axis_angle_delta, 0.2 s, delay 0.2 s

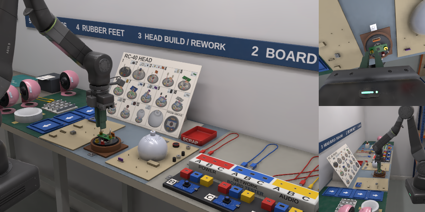R 405 -203 87, 0 0 -100, -35 -94 0, 15. Base. Camera -630 -959 596, 84 43 -33, 45 -89 1

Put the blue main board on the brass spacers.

position: 3.9 3.7 6.3; rotation: 0.00 -0.04 1.00 2.8
